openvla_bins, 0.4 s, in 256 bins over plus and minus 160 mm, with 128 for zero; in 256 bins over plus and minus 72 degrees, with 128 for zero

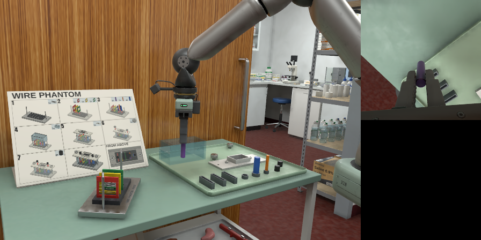R 9 54 917, -3 98 19, 4 -19 98, 13. Base. Camera 1242, 4 -98 -19

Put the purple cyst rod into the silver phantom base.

57 141 103 128 128 128 0 128 128 128
